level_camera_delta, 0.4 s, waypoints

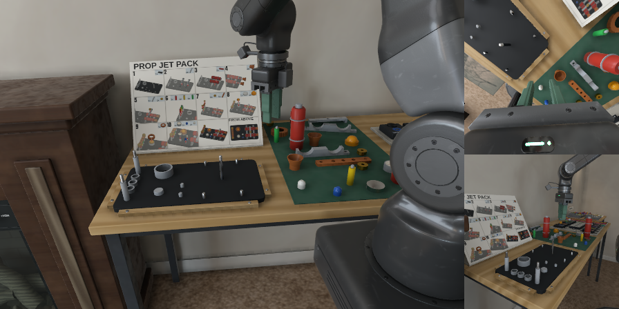R 87 256 709, 0 100 0, 61 0 79, 31. Camera 1229, -2 45 89, 100 4 0

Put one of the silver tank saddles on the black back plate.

R586557556501450500500
